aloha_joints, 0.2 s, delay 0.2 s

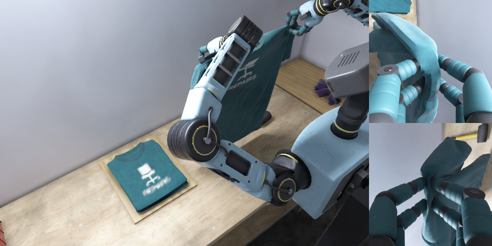R joints 141 58 -89 108 -84 97 51, 461 -242 1545, 68 -1 -74, -74 0 -68, 0, tips 18 -10 129, 19 6 128, -19 7 128, -19 -9 129. L joints 150 44 -100 106 -78 88 61, 464 153 1543, 68 0 -73, 73 0 68, 0, tips 19 9 129, 19 -6 129, -19 -7 129, -19 9 130. Torso joints 916. Base. Camera -153 632 2049, 61 -37 -71, -56 -83 -5
[2.622, 0.767, -1.748, 1.853, -1.354, 1.544, 1.062, 0.00, 0.019, 0.009, 0.129, 0.019, -0.006, 0.129, -0.019, -0.007, 0.129, -0.019, 0.009, 0.130, 2.459, 1.014, -1.547, 1.889, -1.461, 1.693, 0.885, 0.00, 0.018, -0.010, 0.129, 0.019, 0.006, 0.128, -0.019, 0.007, 0.128, -0.019, -0.009, 0.129, 0.916, 0.000, 0.000, 0.000]

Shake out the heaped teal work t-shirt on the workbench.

[2.575, 0.597, -1.748, 1.479, -1.335, 1.577, 0.860, 0.00, 0.019, -0.011, 0.118, 0.019, 0.023, 0.109, -0.019, 0.022, 0.110, -0.019, -0.022, 0.109, 2.446, 0.812, -1.560, 1.519, -1.473, 1.708, 0.716, 0.00, 0.019, 0.008, 0.119, 0.019, -0.019, 0.111, -0.019, -0.019, 0.110, -0.019, 0.019, 0.111, 0.916, 0.000, 0.000, 0.000]
